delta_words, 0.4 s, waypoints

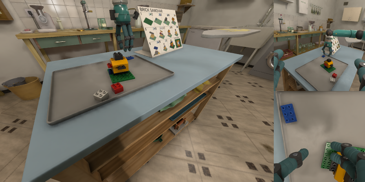R -61 101 479, 2 100 0, 60 -1 -80, 40, tips 0 -29 146, 12 28 147, -12 28 147. L -319 -155 -21, 29 7 95, 96 -4 -29, 126, tips 0 75 145, 12 -74 147, -12 -74 147. Base. Head -46 38. Camera 981, 0 61 79, 100 0 0

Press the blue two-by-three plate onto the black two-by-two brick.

R right 6 down 8 away 43 tipaway 1 cw 32 open 1t500500500i500500500m500499500 L right 0 tipaway 0
